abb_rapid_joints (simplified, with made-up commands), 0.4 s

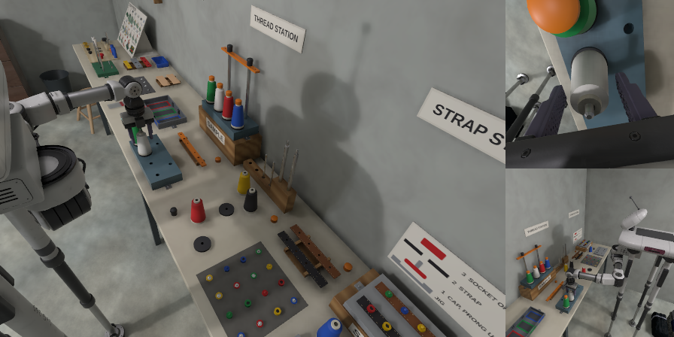R joints -107 94 91 99 86 89 -82, 519 438 119, 0 0 -100, 100 0 0, 60. Torso joints 663. Base. Camera 345 -571 830, 45 60 -67, 84 -54 8
MoveAbsJ [-107.2,94.0,90.6,99.3,86.1,88.8,-81.7], v10, fine, tool0;
g_MoveTo 60.1;
Set_torso [662.6];
Set_base [0.0,0.0,0.0];

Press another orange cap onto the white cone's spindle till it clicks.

MoveAbsJ [-107.1,97.5,86.9,98.4,82.1,91.9,-81.3], v150, fine, tool0;
Set_base [-0.1,0.0,0.0];
